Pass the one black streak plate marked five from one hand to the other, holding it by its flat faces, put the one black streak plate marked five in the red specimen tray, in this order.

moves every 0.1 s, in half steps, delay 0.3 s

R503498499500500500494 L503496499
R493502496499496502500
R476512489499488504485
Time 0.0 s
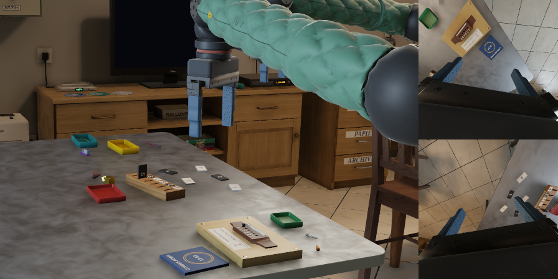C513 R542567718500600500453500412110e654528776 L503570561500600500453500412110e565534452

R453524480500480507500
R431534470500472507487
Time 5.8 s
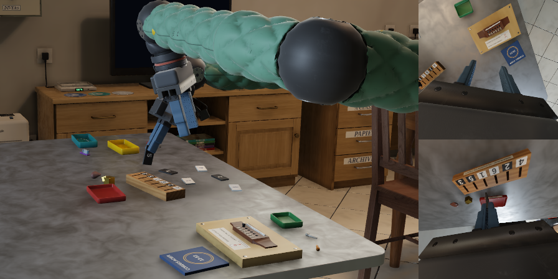C513 R465608672454585476553504415003e607561737 L490578593530595501480507402049e541526485

R554478449483516532500 L464520603497476476500
R550480452481514531500 L468522601500476476500e462528631
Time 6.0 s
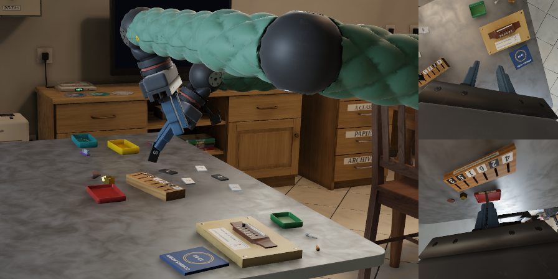C513 R469605667443578473547504412003e612562743 L486579604539592503490508401035e535526496

R545482455484512528500 L472526602500476476500e469534631
R539486464486512524500 L477528601499476477500
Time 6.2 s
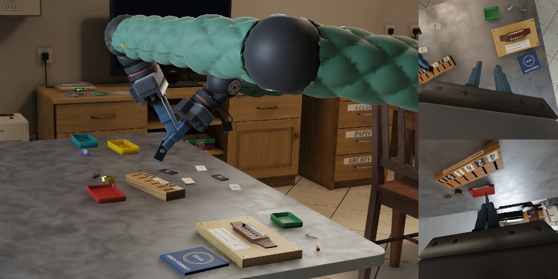C513 R475602662433569472542504409003e617566748 L482582615547588506500507400028e531528508

R531488473492510519500 L491534588497478479500
R520492482494506513500 L503534570498482482500
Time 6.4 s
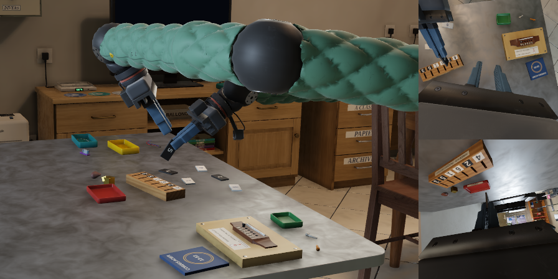C513 R480601657424559472536502407003e620572751 L478584626555583510509506401028e527530520

R511492488 L515528546500486486500
L519522525501490491500
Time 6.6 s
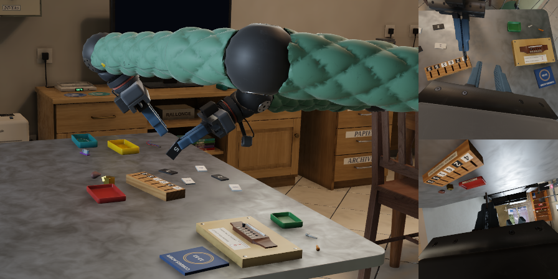C513 R485599652417549473531500405003e624582751 L475589639562577515520503402028e524535536

L514510507501494496500
hold
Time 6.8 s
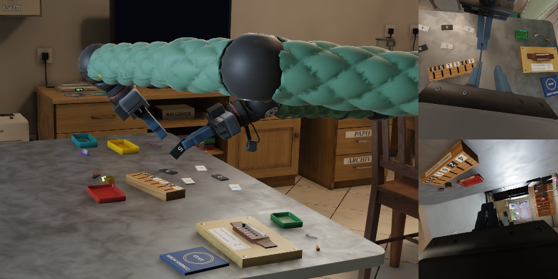C513 R486598651415546474530500404003e624584751 L475591644565574517525501403028e523537539

hold
R503498502 L502496501
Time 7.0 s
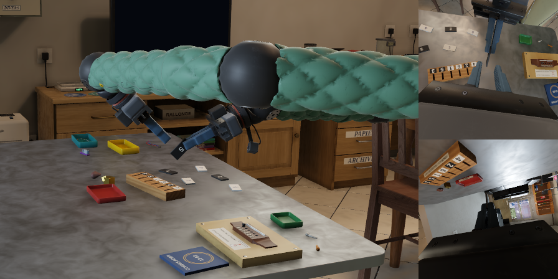C513 R486599650415546474529500404003e624585751 L476594647568571520528500404028e523540540

hold
hold
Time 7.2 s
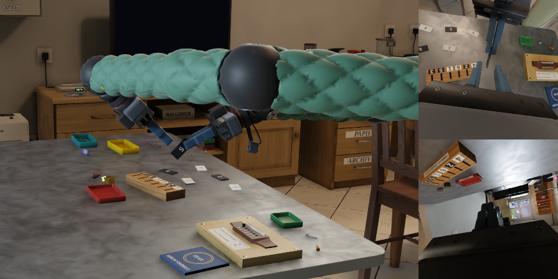C513 R486598650415546474529500404003e624585751 L477595647568570521529500404028e523541540

L504494501
R501496498 L506492499
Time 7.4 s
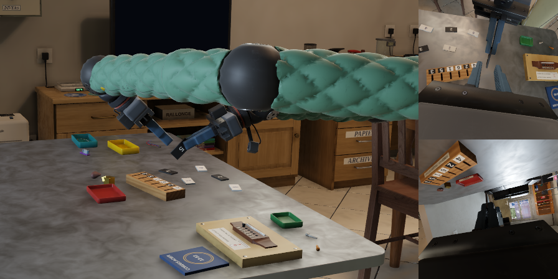C513 R486599650415546474529500404003e625585751 L477595648568570521529500404028e523541540

hold
hold
R503498499
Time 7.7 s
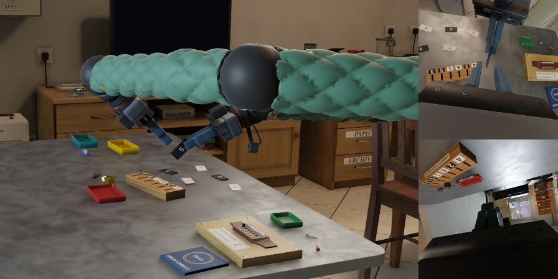C513 R486599650415546474529500404003e625585751 L477595647568570521529500404028e523541540

hold
L506500502499500502497
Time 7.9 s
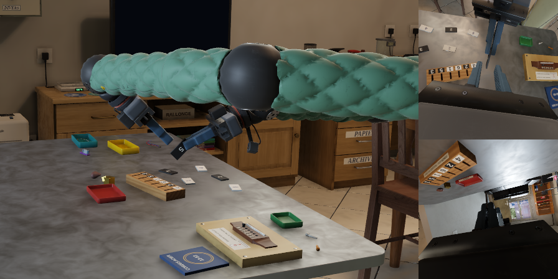C513 R486599650415546474529500404003e624585751 L477594647568570521529500404028e523541540

L511506502
L518512505e497508522
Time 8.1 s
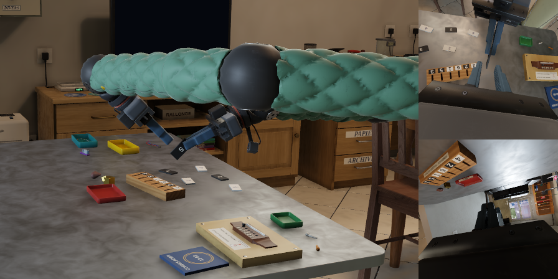C513 R486599650415546474529500404003e624585751 L477594647568570521529500404028e523541540

Re498498496 L524518507500500500497e498514518
L526518508500500500495e497520515
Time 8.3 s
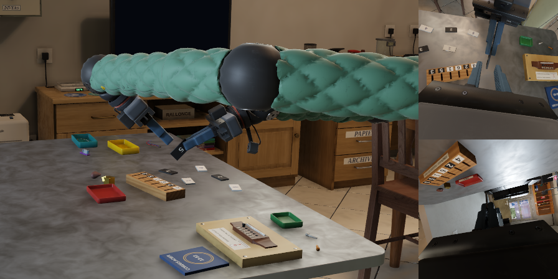C513 R486599650415546474529500404003e624585751 L477595647568571521529500404025e523541540

L523518506e498524513
L518516505e499520516
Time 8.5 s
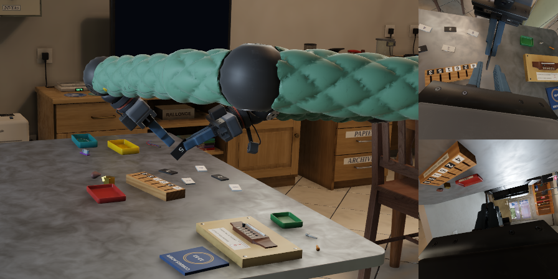C513 R486599650415546474529500404003e624585751 L479596648568571520529500404025e523540539

L511506502
L506502502
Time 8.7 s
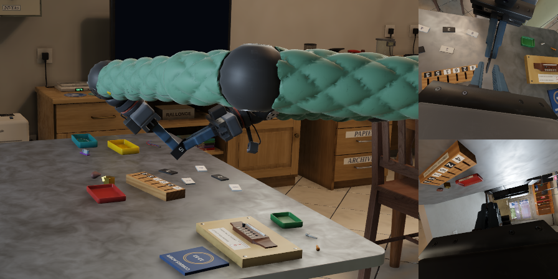C513 R486598650415546474529500404003e624584751 L481598649568571520529500404020e523541538

L504498501
hold
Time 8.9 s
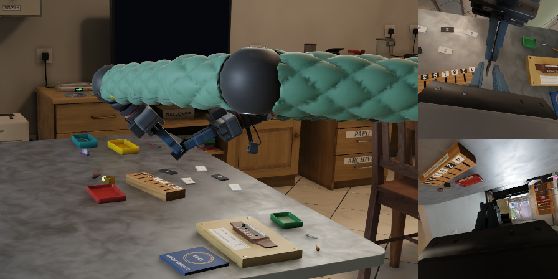C513 R486599650415546474529500404003e624585751 L483601649568571521529500404020e523542538

hold
L503496499500500500480
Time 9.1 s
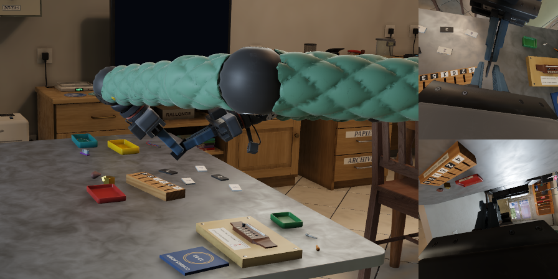C513 R486599650415546474529500404003e624585751 L483601649568571521529500404020e523542538

hold
hold
hold
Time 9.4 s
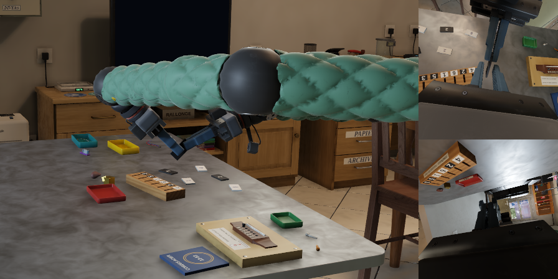C513 R486599650415546474529500404003e624585751 L484601649568571521529500404020e523542538

hold
hold
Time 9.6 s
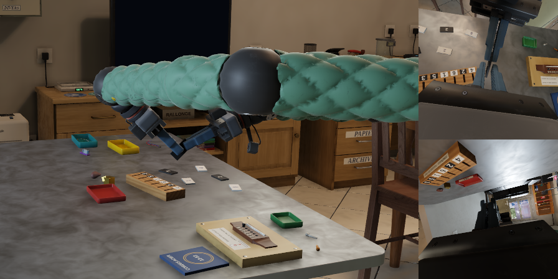C513 R486599650415546474529500404003e624585751 L483601649568571521529500404003e523542538

hold
hold
L503496502
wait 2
R503496499
hold
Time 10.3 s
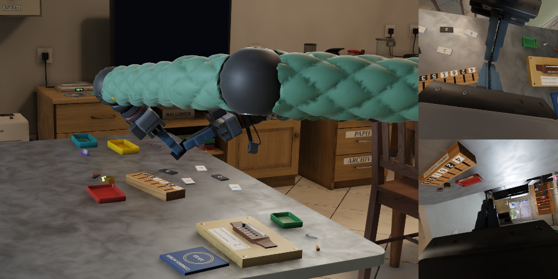C513 R486599650415546474529500404003e624585751 L484601649568571520529500404003e523542538

R503496499499500502523
hold
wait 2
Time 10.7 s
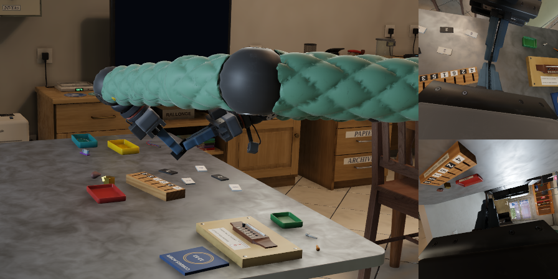C513 R486599650415546474529500404003e624585751 L484601649568571520529500404003e523542538

hold
R514490505
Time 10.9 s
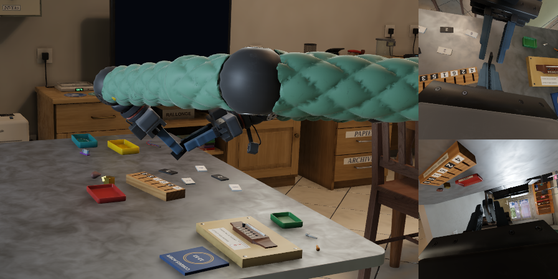C513 R486599650415545474529499404026e624585751 L484601649568571520529500404003e523542538

R528482509 L502498501
R548472515 L492500502498498506500
R563466518 L478502500499496512500
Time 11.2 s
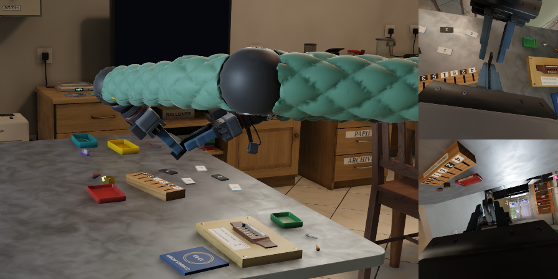C513 R487598650415545474529499404026e625585751 L484601649568571521529500404003e523542538

R569462520e536482536 L457506502500494522500
R561466517 L442512507500492529500
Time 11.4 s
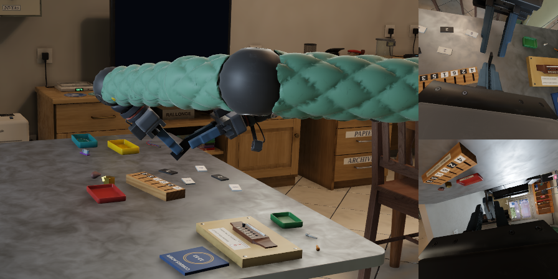C513 R491596651415545474529499404026e628584754 L483602650567572521530500405003e523542538

R546474514 L433516510499490533500
R532484510 L429522512500490536500e497494539
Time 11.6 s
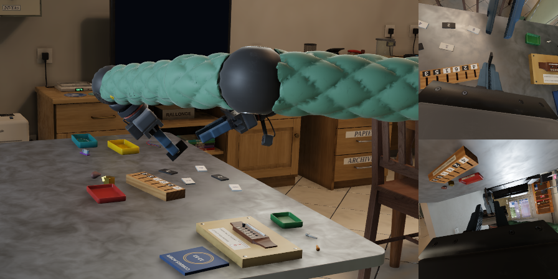C513 R497593653415545474529499404026e630584756 L480602649563574522531501405003e523542538

R518490505 L427522515499488538500
L427522515499488538500
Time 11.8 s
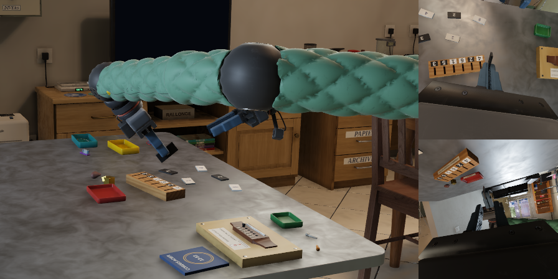C513 R502590655415545474529500404026e634581760 L473604650554581523534504406003e523541539

R504494501 L427524515499488538500
L428526517500488539500
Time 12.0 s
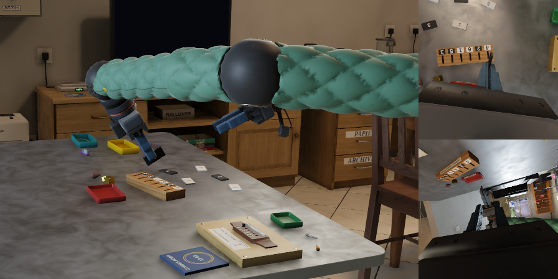C513 R505589656415545474529499404026e636581762 L465607652543587525536509407003e523539541

L430528518500488539500e497510539
L434530516499490538500e499510540
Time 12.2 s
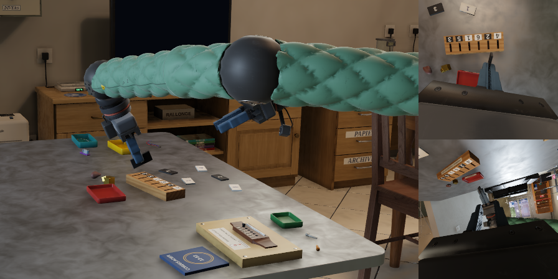C513 R505589656415545474529499404026e636581762 L458610653531592526539513409003e523538543

L439530514498490535500e500510543
L453532512499490530500
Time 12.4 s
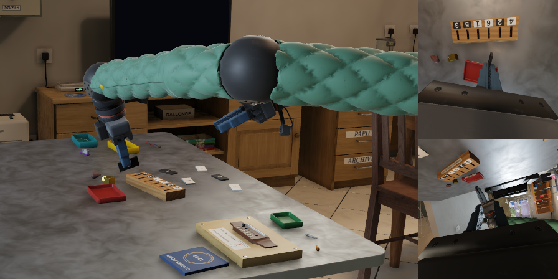C513 R505588656415545474529499404026e636581762 L450613655517595527540518410003e523538544

L470526509500494524500
L484520502500496517500
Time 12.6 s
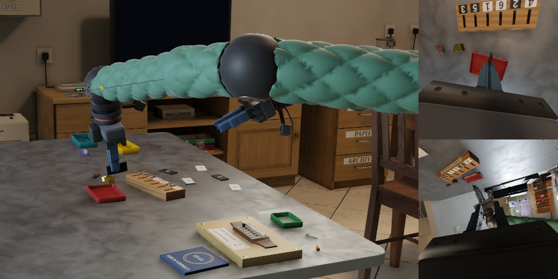C513 R505588656415545474529499404026e636580762 L443616657504596527541523412003e523537547

L496510499
L502500501499498504500
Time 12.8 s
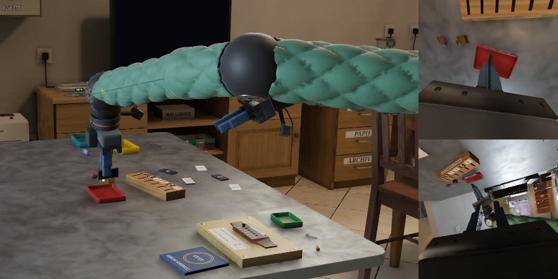C513 R505589656415545474529499404026e636581762 L438620658494596526541527413003e523537548

hold
hold
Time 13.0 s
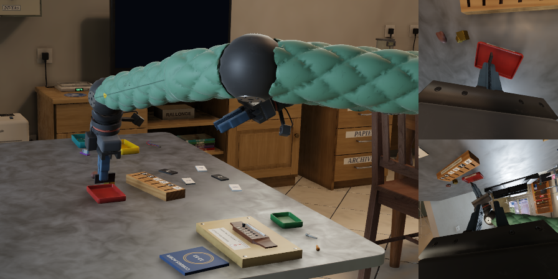C513 R505588656415545474529499404026e636581762 L437622658489596527541529413003e523538548

L503504499
L500510500
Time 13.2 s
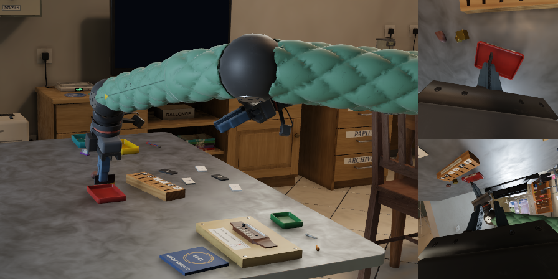C513 R505588656415545474529499404026e636581762 L437622658487596526541529414003e523538548

L500516500
L502516501
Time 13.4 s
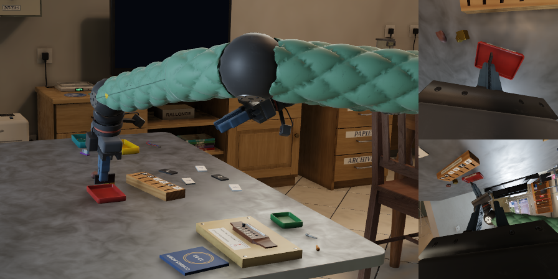C513 R505588656415545474529499404026e636581762 L437622658487596526541529414003e523538548

L503516499
L503512499500498500500
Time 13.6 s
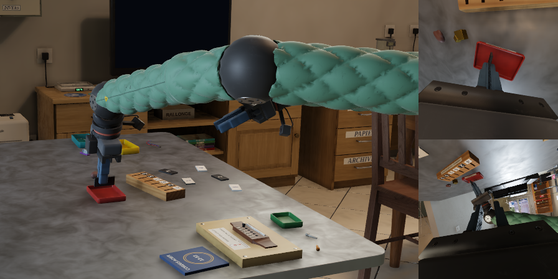C513 R505589656415545474529499404026e636581762 L436624658488596526541529414003e523539548

L503508499
L504504501
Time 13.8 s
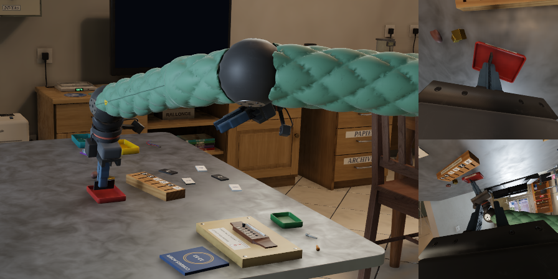C513 R505589656415545474529499404026e636581762 L436627658488596526541529414003e523540549

hold
hold
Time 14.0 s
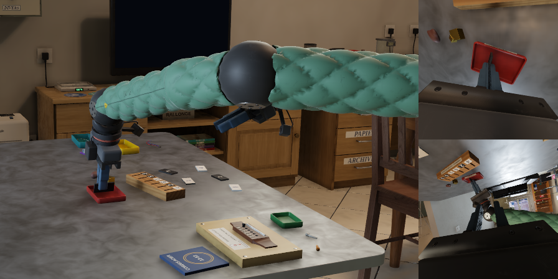C513 R505588656415545474529499404026e636581762 L436628658488596526542529414003e523541549

hold
L502498501500500500540
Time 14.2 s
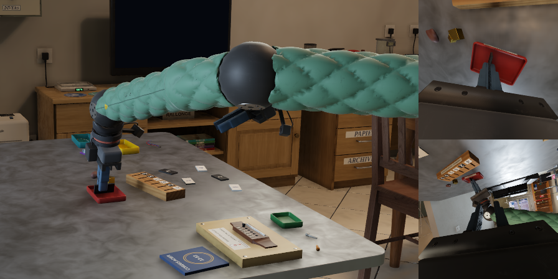C513 R505588656415545474529499404026e636581762 L436629658487596526542529414003e523541549

L502498501500500500540
L503498499500500500540
L503498499500500500540
L503494499500500500522
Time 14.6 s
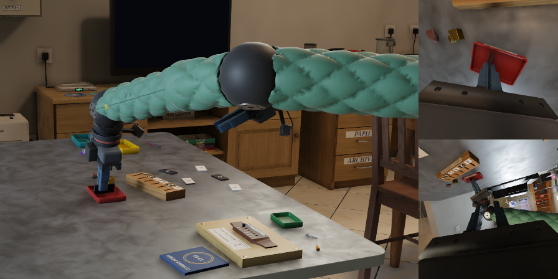C513 R505588656415545474529499404026e636581762 L436629658487596526542529414003e523541549

hold
L503484499
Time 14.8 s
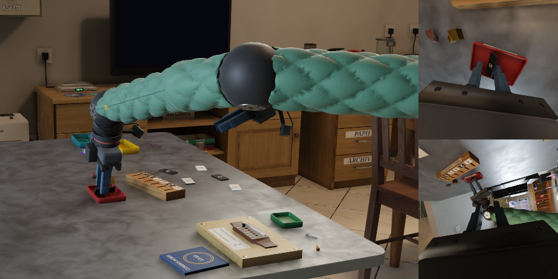C513 R505589656415545474529499404026e636581762 L436629658488596526542529414043e523542549

L503468499e499498523
L504444498
